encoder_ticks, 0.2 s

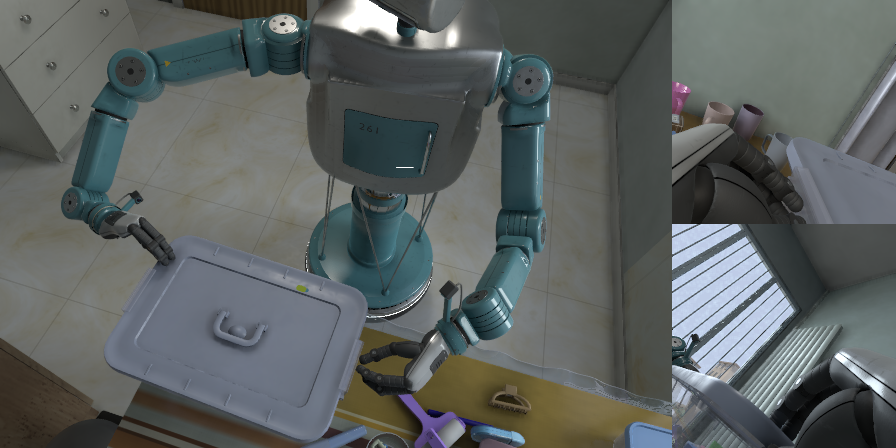R joints 95 69 -124 65 -146 -82 -128, 523 -370 945, 38 79 -48, 21 43 88, 14, tips 16 33 124, 21 60 124, 5 63 124. L joints 47 15 -23 85 64 -47 43, 645 36 942, 3 -94 -35, -100 -3 0, 2, tips 14 -40 124, 20 -58 126, 4 -55 125. Torso joints 235. Camera 918 17 1752, -55 -9 -83, -20 98 3
3132,2830,639,2785,384,1119,587,14,16,33,124,21,60,124,5,63,124,2588,2224,1784,3012,2780,1510,2535,2,14,-40,124,20,-58,126,4,-55,125,235

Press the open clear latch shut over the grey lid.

3144,2826,638,2806,370,1149,588,0,20,73,102,20,38,114,5,51,119,2584,2214,1775,3024,2770,1512,2546,2,15,-38,124,21,-55,126,4,-55,126,235
